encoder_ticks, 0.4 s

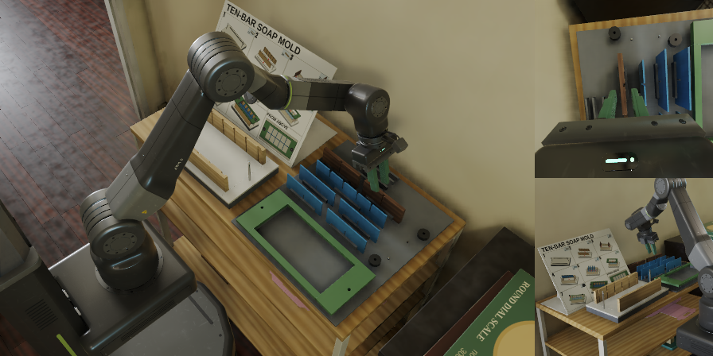R joints 14 48 67 -23 62 -94, 627 -288 815, 0 -35 -94, -100 0 0, 26. Torso joints 291. Base. Camera -101 -710 1824, 41 47 -78, 75 -66 0
2213,2588,2814,1787,2752,977,26,291,0,0,2048

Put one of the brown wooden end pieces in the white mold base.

2216,2600,2813,1782,2738,980,26,291,0,0,2048
